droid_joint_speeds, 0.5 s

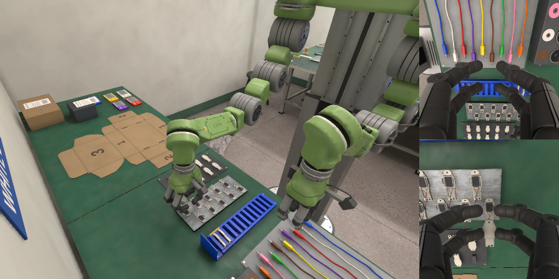R joints -10 40 13 53 131 133 140, 642 -99 64, 0 0 -100, 100 2 0, 13, tips 18 -15 131, 18 14 130, -18 15 131, -18 -15 131. L joints -3 -12 88 42 105 165 -72, 505 172 163, 0 0 -100, 100 0 0, 18, tips 18 17 147, 18 -17 146, -18 -17 146, -18 17 146. Torso joints 665. Base. Camera 897 277 636, -55 -60 -59, -75 66 2

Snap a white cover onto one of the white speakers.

[-0.04, 0.08, -0.21, -0.10, 0.23, -0.37, 0.22, 0.90, 0.000, 0.000, 0.000, 0.000, 0.000, 0.000, 0.000, -0.002, -0.001, 0.000, 0.002, -0.002, 0.00, 0.00, 0.00, 0.00, 0.00, 0.00, 0.00, 0.85, 0.000, 0.000, 0.000, 0.000, 0.000, 0.000, 0.000, 0.000, 0.000, 0.000, 0.000, 0.000, 0.000, 0.000, 0.000, 0.000]
